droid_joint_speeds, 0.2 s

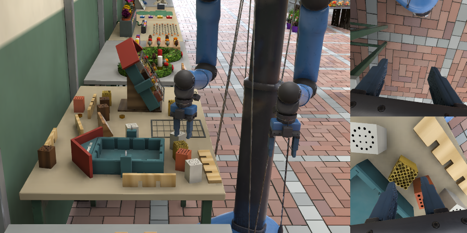R joints -9 -11 116 1 -105 7, 363 -171 118, 0 1 -100, -3 100 1, 42. L joints 1 -9 118 0 -110 24, 372 224 138, 0 0 -100, -44 90 1, 72. Torso joints 831. Base. Camera 1761 509 797, -83 -42 -36, -46 89 2

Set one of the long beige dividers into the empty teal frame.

[0.84, 0.30, -0.06, 0.02, -0.27, 0.01, 0.55, -0.97, 0.08, -0.12, -0.04, 0.08, 1.11, 0.23, 0.000, 0.000, 0.000, 0.00]
